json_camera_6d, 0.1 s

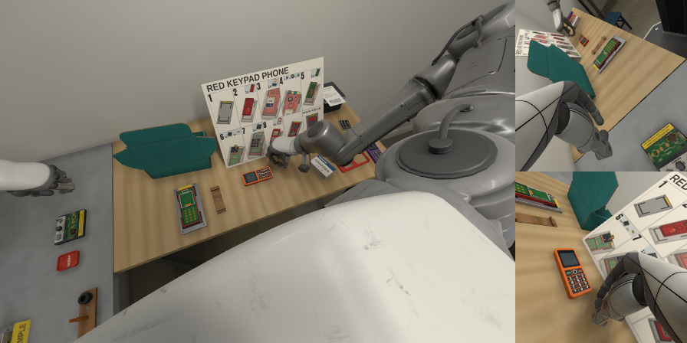R 73 -29 714, -1 49 87, -84 -48 26, 0, tips 18 43 123, 20 59 125, 7 48 74, -11 44 66. L -542 55 527, -30 33 90, -91 17 -37, 2, tips 17 -37 122, 19 -64 124, 7 -47 81, -11 -43 71. Base. Head -29 60. Camera 1444, 0 -50 -87
{"right": {"position": [0.073, -0.029, 0.714], "rotation": [-0.543, 0.730, -0.415, -0.840, -0.476, 0.261], "gripper": 0.000, "thumb": [0.018, 0.043, 0.123], "index": [0.020, 0.059, 0.125], "middle": [0.007, 0.048, 0.074], "ring": [-0.011, 0.044, 0.066]}, "left": {"position": [-0.542, 0.055, 0.527], "rotation": [0.271, 0.930, -0.249, -0.914, 0.167, -0.370], "gripper": 0.002, "thumb": [0.017, -0.037, 0.122], "index": [0.019, -0.064, 0.124], "middle": [0.007, -0.047, 0.081], "ring": [-0.011, -0.043, 0.071]}, "base": [0.000, 0.000, 0.000], "head": [-0.506, 1.049]}

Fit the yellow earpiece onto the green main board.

{"right": {"position": [0.033, -0.017, 0.691], "rotation": [-0.542, 0.730, -0.415, -0.840, -0.475, 0.262], "gripper": 0.000, "thumb": [0.019, 0.046, 0.121], "index": [0.020, 0.055, 0.123], "middle": [0.007, 0.048, 0.074], "ring": [-0.011, 0.044, 0.066]}, "left": {"position": [-0.543, 0.055, 0.528], "rotation": [0.271, 0.930, -0.249, -0.914, 0.167, -0.369], "gripper": 0.002, "thumb": [0.018, -0.038, 0.122], "index": [0.019, -0.064, 0.124], "middle": [0.007, -0.047, 0.081], "ring": [-0.011, -0.043, 0.071]}, "base": [0.000, 0.000, 0.000], "head": [-0.506, 1.048]}
